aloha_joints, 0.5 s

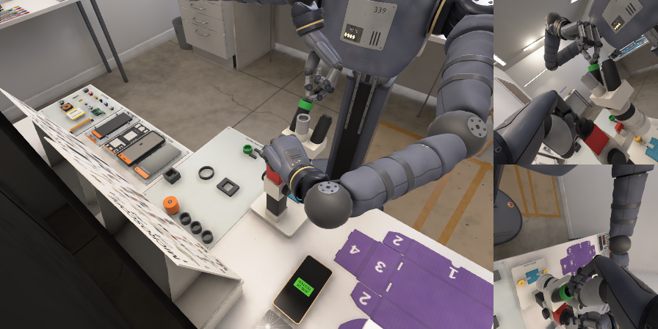R joints 103 34 -84 128 91 -65 -25, 400 -7 330, 51 -5 -86, -35 90 -26, 0, tips 15 43 123, 23 50 125, 7 49 124, -10 40 65, -21 39 59. L joints 72 14 -62 47 133 -97 -93, 558 6 259, -27 -52 -81, 50 65 -57, 0, tips 21 -44 80, 17 -50 125, 6 -44 74, -10 -40 66, -22 -39 60. Torso joints 742. Base. Camera 942 232 754, -50 -42 -75, -59 80 -5
[1.258, 0.252, -1.074, 0.820, 2.329, -1.688, -1.625, 0.00, 0.021, -0.044, 0.080, 0.017, -0.050, 0.125, 0.006, -0.044, 0.074, -0.010, -0.040, 0.066, -0.022, -0.039, 0.060, 1.798, 0.601, -1.462, 2.242, 1.581, -1.130, -0.441, 0.00, 0.015, 0.043, 0.123, 0.023, 0.050, 0.125, 0.007, 0.049, 0.124, -0.010, 0.040, 0.065, -0.021, 0.039, 0.059, 0.742, 0.000, 0.000, 0.000]

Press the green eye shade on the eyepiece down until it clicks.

[1.255, 0.241, -1.076, 0.793, 2.322, -1.696, -1.642, 0.00, 0.022, -0.045, 0.081, 0.016, -0.053, 0.125, 0.006, -0.043, 0.074, -0.010, -0.040, 0.066, -0.022, -0.039, 0.060, 1.787, 0.601, -1.469, 2.234, 1.570, -1.125, -0.450, 0.00, 0.016, 0.044, 0.123, 0.023, 0.049, 0.125, 0.006, 0.049, 0.124, -0.010, 0.041, 0.060, -0.021, 0.040, 0.054, 0.742, 0.000, 0.000, 0.000]
